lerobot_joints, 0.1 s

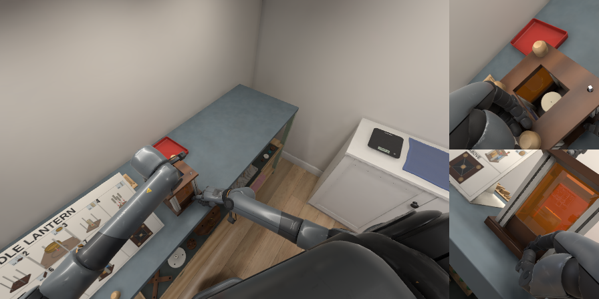R joints 3 25 -39 84 59 -19 -43, 486 -74 4, 22 26 -94, 64 69 34, 0, tips 35 77 94, 30 110 121, 6 40 65, -13 37 60. L joints 25 23 -48 105 16 -98 78, 498 56 203, -29 -12 -95, -88 -36 31, 32, tips 16 -23 123, 26 -71 125, 6 -71 125, -13 -40 67. Torso joints 898. Base. Camera 120 -28 800, 61 -23 -76, -35 -94 0
{"right_j1.pos": 2.6, "right_j2.pos": 24.9, "right_j3.pos": -39.0, "right_j4.pos": 84.1, "right_j5.pos": 59.4, "right_j6.pos": -18.8, "right_j7.pos": -42.9, "right_grip.pos": 0, "right_thumb_x.pos": 35.2, "right_thumb_y.pos": 77.4, "right_thumb_z.pos": 94.4, "right_index_x.pos": 29.5, "right_index_y.pos": 110.2, "right_index_z.pos": 120.5, "right_middle_x.pos": 5.6, "right_middle_y.pos": 40.4, "right_middle_z.pos": 64.9, "right_ring_x.pos": -13.0, "right_ring_y.pos": 37.1, "right_ring_z.pos": 59.9, "left_j1.pos": 25.1, "left_j2.pos": 23.2, "left_j3.pos": -47.8, "left_j4.pos": 105.4, "left_j5.pos": 16.2, "left_j6.pos": -98.3, "left_j7.pos": 77.7, "left_grip.pos": 33, "left_thumb_x.pos": 16.3, "left_thumb_y.pos": -22.7, "left_thumb_z.pos": 123.4, "left_index_x.pos": 25.7, "left_index_y.pos": -71.0, "left_index_z.pos": 125.2, "left_middle_x.pos": 5.6, "left_middle_y.pos": -71.1, "left_middle_z.pos": 125.0, "left_ring_x.pos": -13.1, "left_ring_y.pos": -40.1, "left_ring_z.pos": 66.6, "t1.pos": 898.3, "forward.pos": 0.0, "left.pos": 0.0, "turn_left.pos": 0.0}

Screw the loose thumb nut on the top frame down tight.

{"right_j1.pos": 2.8, "right_j2.pos": 23.9, "right_j3.pos": -38.7, "right_j4.pos": 82.6, "right_j5.pos": 56.9, "right_j6.pos": -20.0, "right_j7.pos": -41.6, "right_grip.pos": 0, "right_thumb_x.pos": 35.2, "right_thumb_y.pos": 77.3, "right_thumb_z.pos": 94.4, "right_index_x.pos": 28.5, "right_index_y.pos": 97.7, "right_index_z.pos": 124.2, "right_middle_x.pos": 5.6, "right_middle_y.pos": 40.4, "right_middle_z.pos": 64.8, "right_ring_x.pos": -12.7, "right_ring_y.pos": 37.1, "right_ring_z.pos": 59.8, "left_j1.pos": 25.5, "left_j2.pos": 23.0, "left_j3.pos": -48.1, "left_j4.pos": 104.9, "left_j5.pos": 16.0, "left_j6.pos": -98.3, "left_j7.pos": 77.8, "left_grip.pos": 33, "left_thumb_x.pos": 16.4, "left_thumb_y.pos": -22.4, "left_thumb_z.pos": 123.5, "left_index_x.pos": 25.8, "left_index_y.pos": -71.7, "left_index_z.pos": 125.2, "left_middle_x.pos": 5.6, "left_middle_y.pos": -71.9, "left_middle_z.pos": 125.0, "left_ring_x.pos": -13.1, "left_ring_y.pos": -40.2, "left_ring_z.pos": 66.2, "t1.pos": 897.9, "forward.pos": 0.0, "left.pos": 0.0, "turn_left.pos": 0.0}
